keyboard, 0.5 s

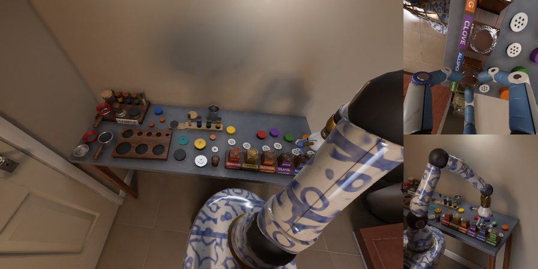R 435 604 315, -1 100 -2, 36 2 93, 30, tips 0 -25 133, 20 11 132, -21 8 132. Base. Camera 1519, 0 81 58, 100 0 0

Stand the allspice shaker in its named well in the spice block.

> d1 f1 k1 z3 thumb 0 -17 9 index 21 9 14 middle -17 14 13
